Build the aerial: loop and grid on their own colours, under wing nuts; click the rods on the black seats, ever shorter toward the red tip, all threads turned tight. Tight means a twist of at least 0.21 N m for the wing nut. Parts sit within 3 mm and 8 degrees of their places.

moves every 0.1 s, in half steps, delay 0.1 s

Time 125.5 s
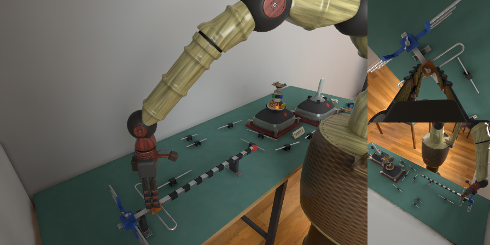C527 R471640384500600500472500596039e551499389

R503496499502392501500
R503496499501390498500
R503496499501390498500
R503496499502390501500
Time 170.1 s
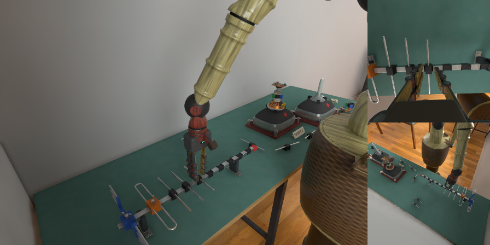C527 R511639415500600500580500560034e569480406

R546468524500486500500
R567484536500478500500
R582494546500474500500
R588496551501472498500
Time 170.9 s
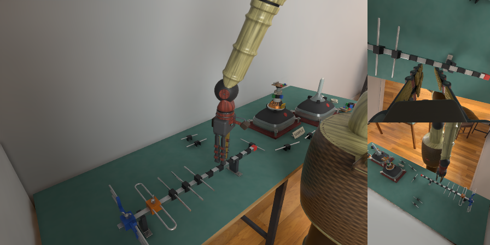C527 R542634432500600500554501584034e586469418

R593498552501470498500
R593496555501470498500
R594496553501470498500
R594498553503470499500e547496534
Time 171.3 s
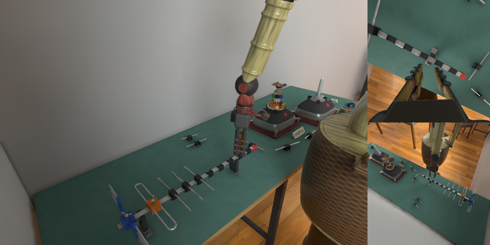C527 R562634444500600499534501594034e597466426

R594498553503470499500e547498534
R594498553502470497500
R593496555502472497500
R594498553501472498500
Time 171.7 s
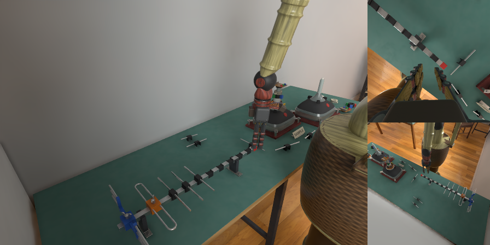C527 R582634456500600499511501599034e608465434

R594502553503470499500
R594508553504470498500
R593520552502470497500
R589532550501472498500
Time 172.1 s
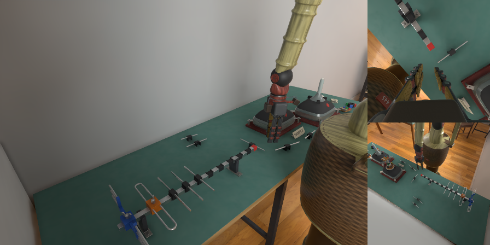C527 R602635467499600500489500599034e619466444

R586542550501474498500
R583546548502474497500
R577544542502476497500
R564538537503480499500
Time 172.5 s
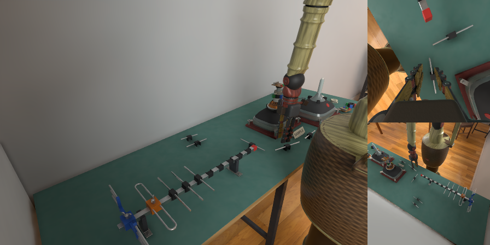C527 R620645478500600499469501595034e629475457

R543524526503486499500
R523510512
R507502504501498498500
hold
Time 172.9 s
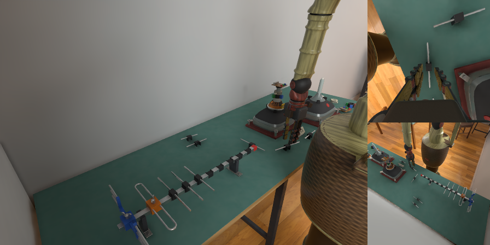C527 R628650482500600500461500592034e633478462

hold
hold
hold
hold
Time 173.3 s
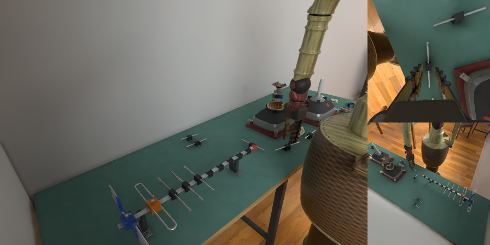C527 R628650482500600500461500592034e633478462

hold
R499498497
hold
hold
hold
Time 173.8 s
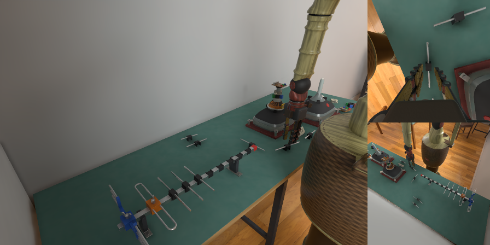C527 R627650482500600500461500592034e633478462

R500506496
R499516495
R498524496
R498524499502500501475
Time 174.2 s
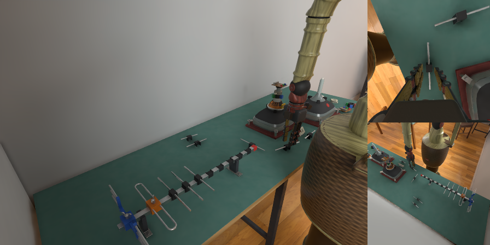C527 R627654482500600499461501592034e632481464

R500518500
R502510497500500500500
R501504498
hold
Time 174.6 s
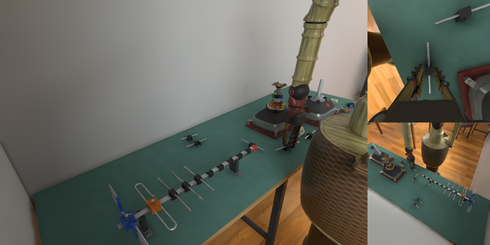C527 R627657482500600500461500592022e631484466

hold
hold
hold
hold
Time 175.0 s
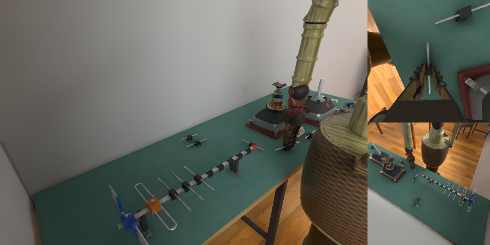C527 R627657482500600500461500592019e631484466

R501488498
R498472496
R489446491500504500500
R477422484500508500500
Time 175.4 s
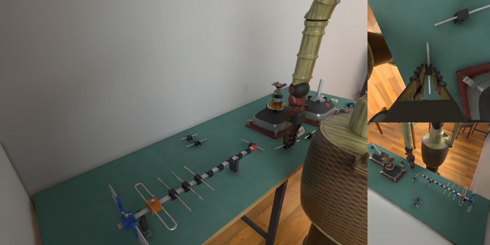C527 R626651481500600500462500592019e631479462

R459412475500516500500
R442416465500522500500
R427424458499526502500
R419436453496528502500
